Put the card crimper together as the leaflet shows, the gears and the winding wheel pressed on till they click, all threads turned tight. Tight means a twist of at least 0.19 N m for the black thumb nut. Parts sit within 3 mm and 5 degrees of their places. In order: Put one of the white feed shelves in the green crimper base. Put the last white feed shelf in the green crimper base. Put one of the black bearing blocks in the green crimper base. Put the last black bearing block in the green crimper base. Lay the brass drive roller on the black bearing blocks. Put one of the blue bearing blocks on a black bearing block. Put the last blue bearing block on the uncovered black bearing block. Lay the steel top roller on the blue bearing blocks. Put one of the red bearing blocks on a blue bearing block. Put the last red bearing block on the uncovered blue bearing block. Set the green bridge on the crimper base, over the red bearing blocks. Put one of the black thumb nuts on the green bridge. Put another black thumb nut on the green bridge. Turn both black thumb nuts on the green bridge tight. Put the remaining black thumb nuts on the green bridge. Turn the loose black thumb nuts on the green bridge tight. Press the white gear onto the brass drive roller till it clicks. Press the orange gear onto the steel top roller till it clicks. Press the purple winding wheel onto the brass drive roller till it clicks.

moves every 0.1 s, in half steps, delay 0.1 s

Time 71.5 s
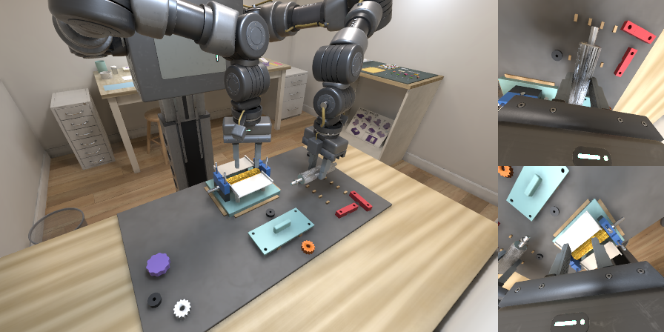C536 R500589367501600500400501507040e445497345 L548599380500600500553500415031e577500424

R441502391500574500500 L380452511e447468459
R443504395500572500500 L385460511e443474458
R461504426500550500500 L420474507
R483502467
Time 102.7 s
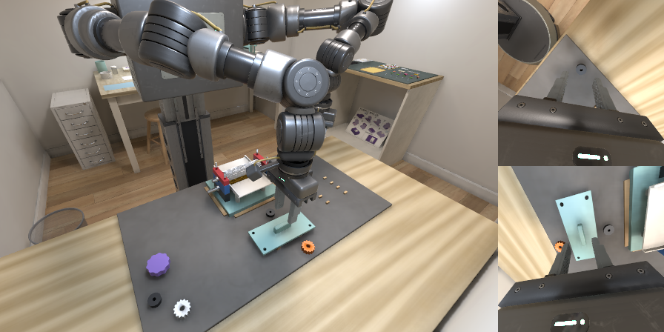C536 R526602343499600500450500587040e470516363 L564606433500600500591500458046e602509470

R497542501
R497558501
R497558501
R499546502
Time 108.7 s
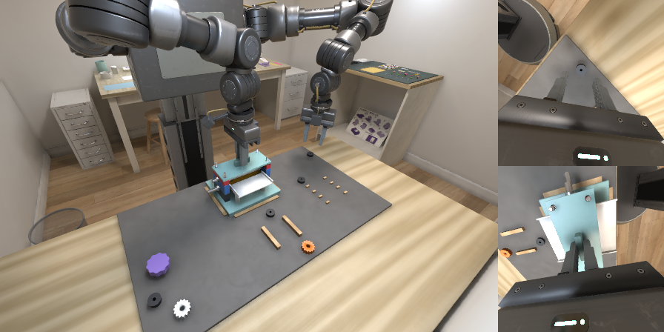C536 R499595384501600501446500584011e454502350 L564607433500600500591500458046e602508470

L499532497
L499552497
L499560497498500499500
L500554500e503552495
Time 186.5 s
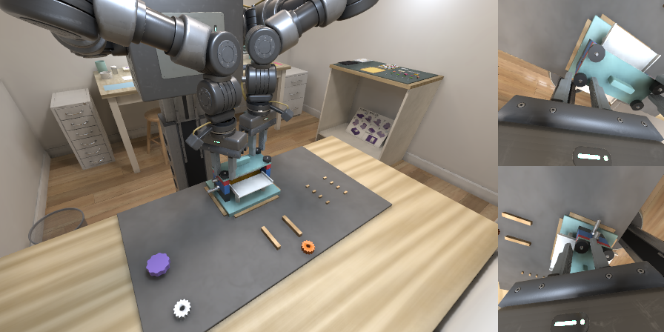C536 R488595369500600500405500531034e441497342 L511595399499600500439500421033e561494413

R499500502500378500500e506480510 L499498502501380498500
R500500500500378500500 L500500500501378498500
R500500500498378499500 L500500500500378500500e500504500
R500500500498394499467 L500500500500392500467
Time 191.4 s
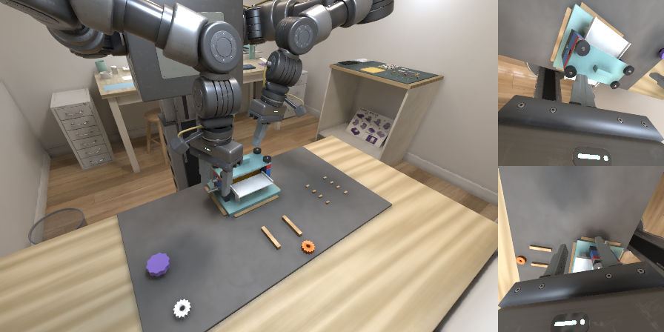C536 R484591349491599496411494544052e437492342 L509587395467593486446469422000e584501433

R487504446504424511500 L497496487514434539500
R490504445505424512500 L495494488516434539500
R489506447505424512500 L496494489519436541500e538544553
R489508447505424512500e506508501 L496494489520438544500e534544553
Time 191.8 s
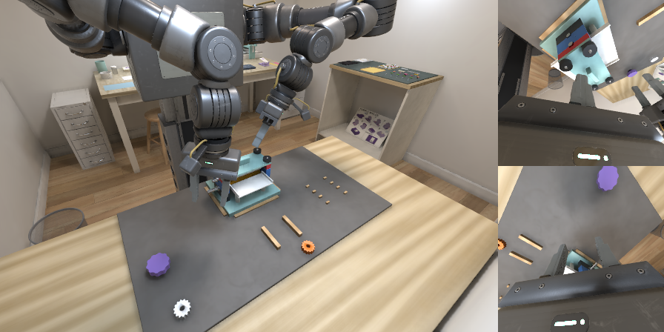C536 R482592341487599493401487503052e438491343 L509586393454586478487469406000e590507440

R487510446506424514500e507512499 L498496490522440545500
R488512444508424515500e506520496 L497498487522442545500
R488516444508424515500e510522498 L499506488520444544500
R487518446511424514500e512522499 L499516488517450538500
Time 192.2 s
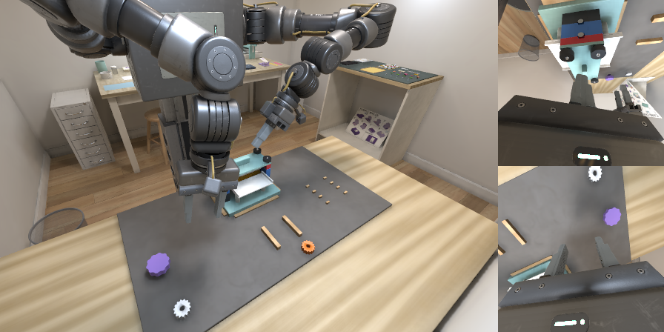C536 R480593330482598490413480455052e440492343 L508586391442575469531485406000e596516449

R489520447511424514500e510524498 L501530494512468524500
R487520446512426517500e513526500 L499536497505486512500
R487524446512426517500e513536497 L500530500
R488522444513426518500e515532501
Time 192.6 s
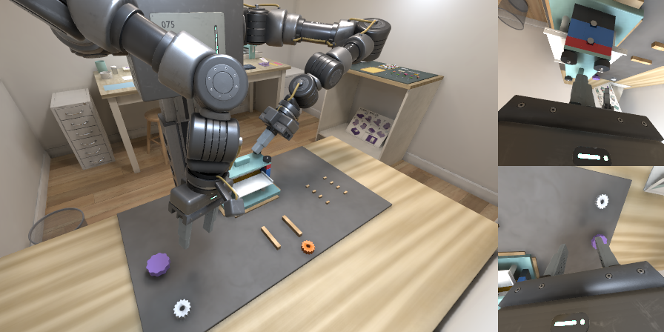C536 R477598319477597487452477415052e443499343 L508591390437567461554501416000e598527455

R489522447513426518500e515536501
R489520447515426519500e519540503
R486522448515426519500e519542503 L499500502
R487522446517426520500e521540506
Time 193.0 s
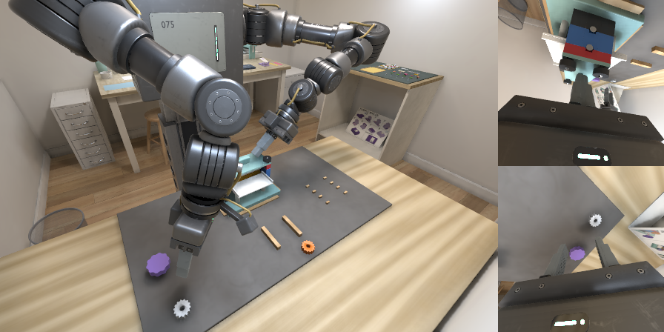C536 R475601310474595485492482402052e445504343 L508592390437567460554501416000e598527455

R489522447515428519500e521536508
R490522450516432517500e519544507
R492516462511448514500e512532504
R493510474508464511500e510526503
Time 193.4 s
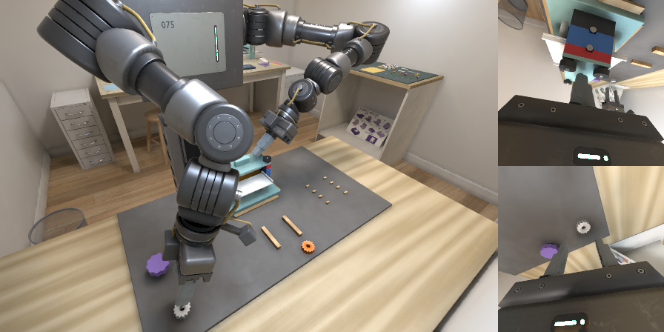C536 R473605300470594482538494408052e449512344 L508592390437567460554501416000e598527455

R497504487504482504500e505512503
Re499508497
R500500500500498500500
hold
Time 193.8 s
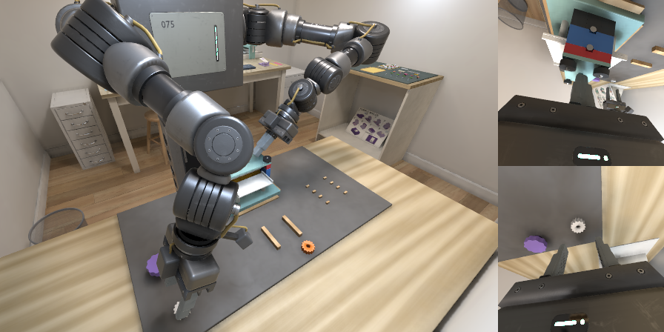C536 R472607297469593481553500415052e450515345 L508592390437567460554501416000e598527455

R500500500
hold
R500508500
R499522502
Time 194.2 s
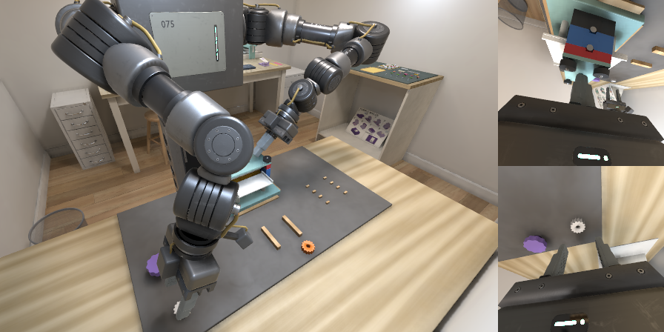C536 R472607297469593480554500416052e450515345 L508592390437567460554501416000e598527455

R497542501
R497558501499500502500e507556508
R500558500
R501546503
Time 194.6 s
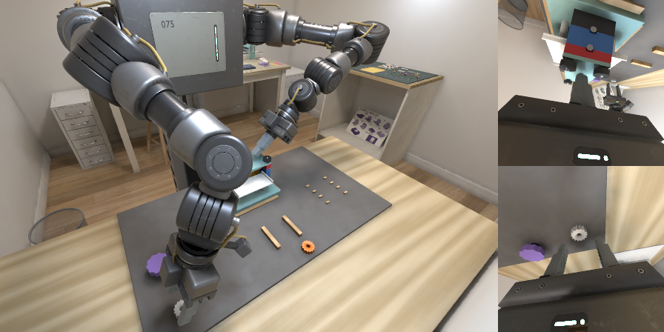C536 R472615297468593480553500415052e451521345 L508592390437567460554501416000e598527455

R500526500
R499516502
hold
R500504500
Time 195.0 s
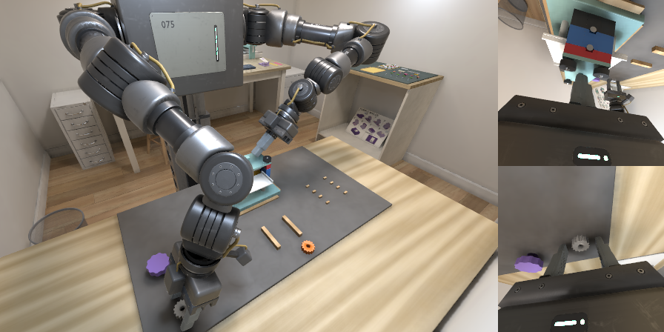C536 R472620297468593480553500415052e452528347 L508592390437567460554501416000e598527455

R500502500500500500460
R500500500500500500460
R500500500500500500460
R500500500500500500460
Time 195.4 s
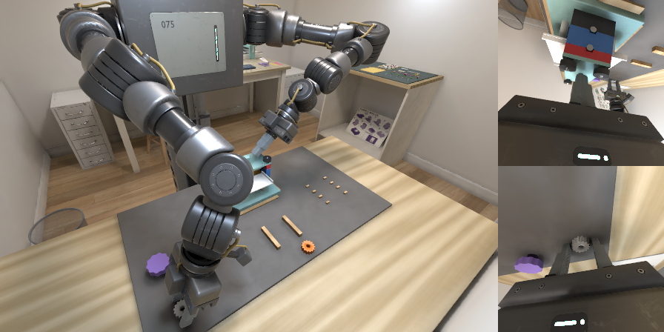C536 R472620297468593480553500415033e452528347 L508592390437567460554501416000e598527455

hold
hold
R499492502501500498500
R500476504502500496500
R497468523509502487500
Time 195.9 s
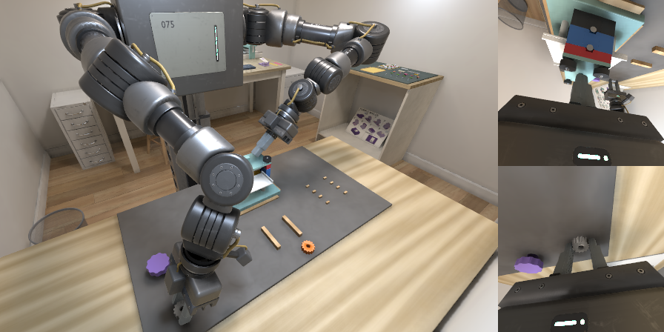C536 R472620297468593480553500416030e452528347 L508592390437567460554501416000e598527455

R499466555520500470500e386438433
R499472587531500453500e333450418
R502478606537500440500e307474425
R503486618541500436500
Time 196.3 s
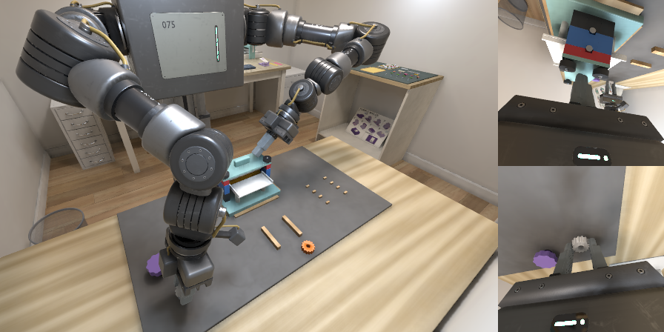C536 R472615306483598489554500416030e435518336 L508592390437567460554501416000e598527455

R504492625543500432500
R504492625543500432500
R502494624543500432500
R500494623546500431500
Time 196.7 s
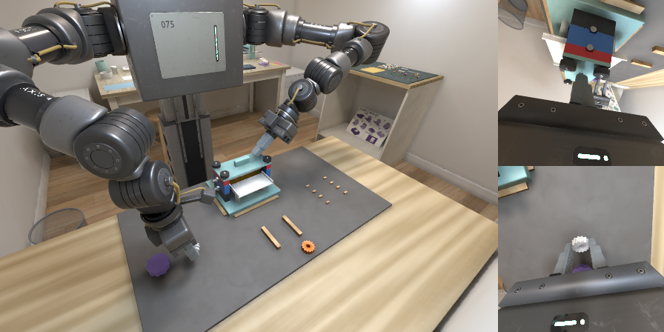C536 R473613328524596515553499415030e400521328 L508592390437567460554501416000e598527455

R499498623546500431500
R499498618543500432500
R498498615540500435500
R495496603536500442500
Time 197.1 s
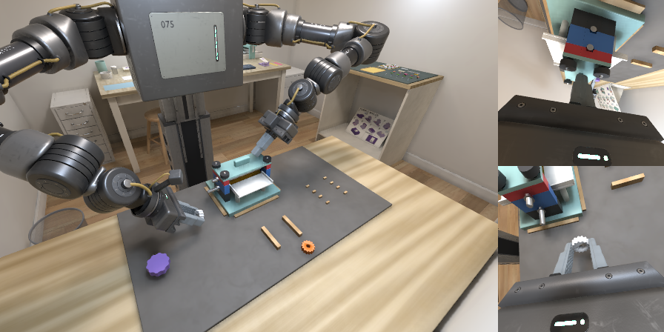C536 R473612353564565540553500415030e369542335 L508592390437567460554501416000e598527455

R494498578530500455500
R496498547520500470500
R497500523
hold
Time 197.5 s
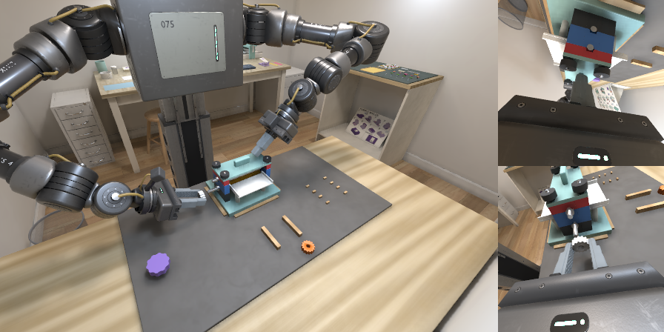C536 R472611366578540549553500415030e362551341 L508592390437567460554501416000e598527455

hold
R499502502500500500500
hold
R502500501
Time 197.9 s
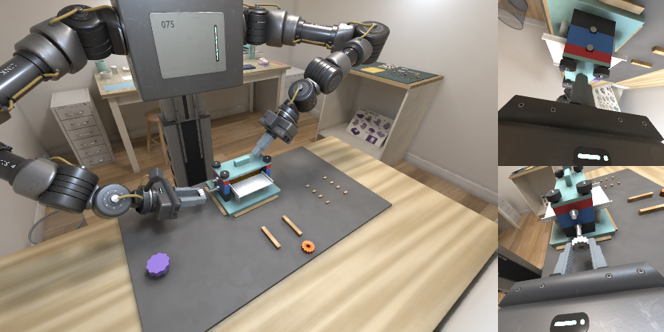C536 R472611367578538549553500415030e362552341 L508592390437567460554501416000e598527455

R505498503
R510498507499500502500
R511498510
R509498509499500502500
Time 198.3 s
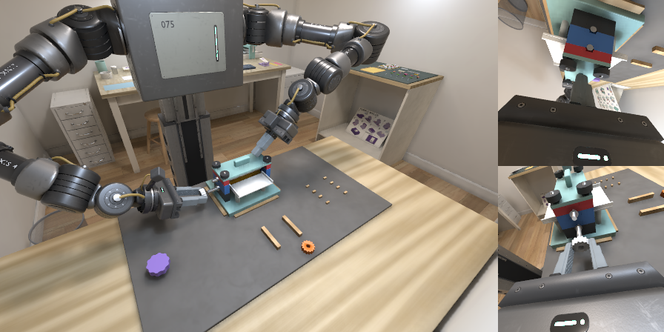C536 R473611368578538549553500415030e362552341 L508592390437567460554501416000e598527455

R508498506e510494494
R507500504e510496494
R507502504
R507502504
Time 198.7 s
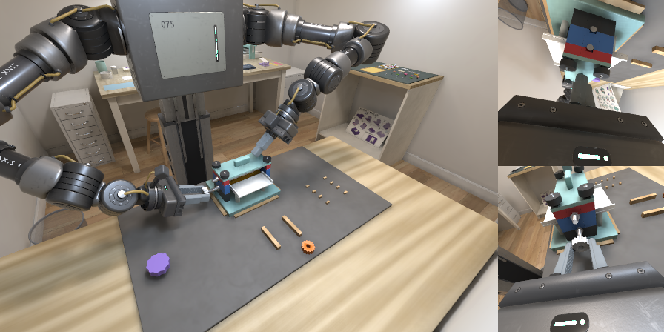C536 R475611369578539549553500415030e364552340 L508592390437567460554501416000e598527455

R506502505
R506502505
R506500505
R508500506
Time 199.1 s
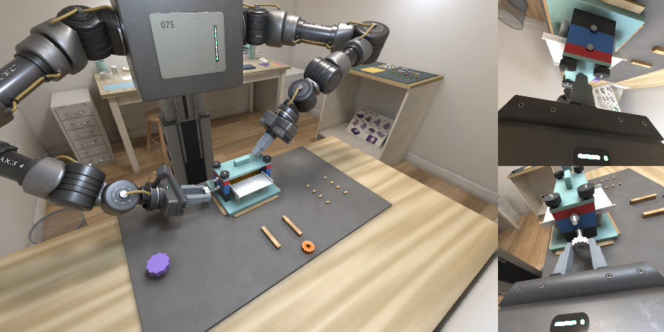C536 R475611369578538549553500415030e365552340 L508592390437567460554501416000e598527455

hold
hold
hold
hold
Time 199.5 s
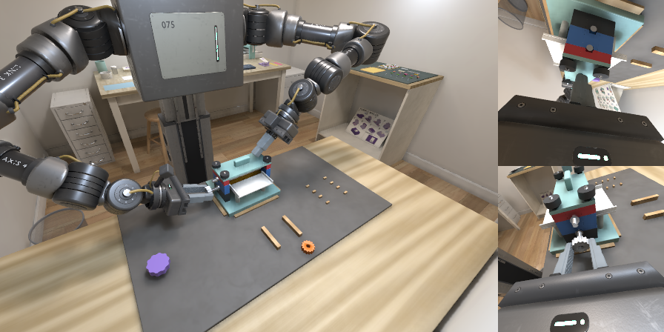C536 R476611370578539549553500415030e366552340 L508592390437567460554501416000e598527455

hold
hold
R509500505 L496506498
R515500510 L491514495
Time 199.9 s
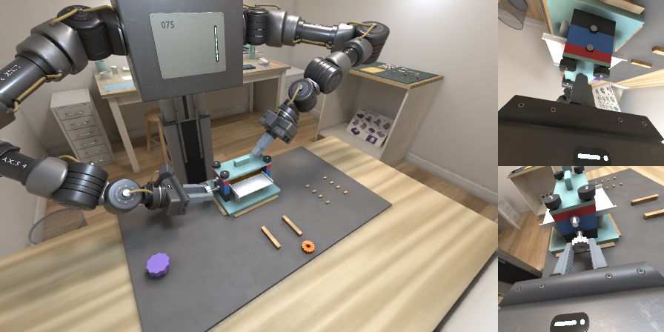C536 R477611370578539549553500415030e366552340 L508592390437567460554501416000e598527455

R522500514 L488522492
R521500513 L487526491
R513500509 L488524492
R506500505 L489528495
